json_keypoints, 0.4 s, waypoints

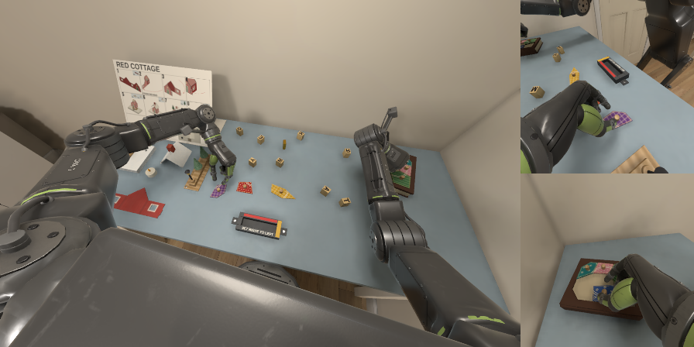R 638 -327 77, 56 -23 -79, -37 -93 1, 14, tips 15 26 124, 15 66 126, 7 43 69, -10 41 61, -22 40 56. L 379 260 56, -52 10 -85, 17 99 1, 11, tips 15 -28 124, 15 -65 125, 6 -44 74, -10 -40 66, -22 -39 60. Base. Camera 93 22 607, 53 16 -83, 28 -96 0
{"right": {"points": [570.4, -298.6, 172.1, 644.1, -310.9, 76.7, 631.5, -342.3, 77.0], "thumb": [15.1, 26.0, 124.4], "index": [15.0, 66.4, 125.8], "middle": [6.8, 43.3, 69.2], "ring": [-9.9, 40.9, 61.4], "little": [-21.7, 39.7, 55.6]}, "left": {"points": [441.1, 247.7, 157.5, 381.6, 275.0, 55.7, 376.3, 244.0, 55.4], "thumb": [14.9, -27.7, 124.4], "index": [15.2, -64.9, 125.3], "middle": [6.3, -43.6, 74.2], "ring": [-9.8, -40.4, 66.2], "little": [-21.6, -39.0, 59.7]}, "base": [0.0, 0.0, 0.000]}

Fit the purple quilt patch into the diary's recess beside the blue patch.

{"right": {"points": [528.9, -269.5, 245.1, 603.2, -260.7, 149.9, 599.9, -293.0, 149.9], "thumb": [14.7, 27.5, 124.4], "index": [15.0, 65.4, 125.8], "middle": [6.1, 44.0, 73.0], "ring": [-9.8, 41.0, 65.5], "little": [-21.7, 39.7, 57.6]}, "left": {"points": [436.1, 259.8, 160.9, 378.0, 277.1, 56.1, 377.5, 245.3, 56.0], "thumb": [14.8, -27.9, 124.4], "index": [14.6, -65.4, 125.4], "middle": [6.2, -43.8, 73.2], "ring": [-9.9, -40.5, 65.4], "little": [-21.4, -39.0, 59.7]}, "base": [0.0, 0.1, 0.000]}
